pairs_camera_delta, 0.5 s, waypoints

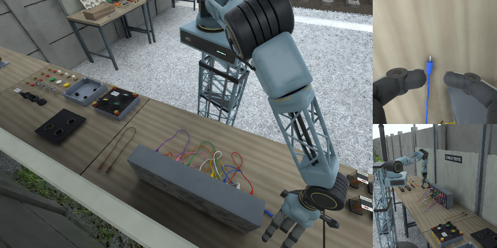R 389 364 660, 2 68 73, -66 56 -50, 23, tips 0 -24 158, 30 124 158, 0 22 160, -30 125 157. Camera 855, -3 -62 -78

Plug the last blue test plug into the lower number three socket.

position x=-19 y=+26 z=+71 rotation rx=+3.5 ry=-5.7 rz=-7.3 grip=+1 thumb thumb_x=+0 thumb_y=-1 thumb_z=+0 index index_x=+0 index_y=+0 index_z=-1 middle middle_x=+0 middle_y=+0 middle_z=+0 ring ring_x=+0 ring_y=+0 ring_z=+0
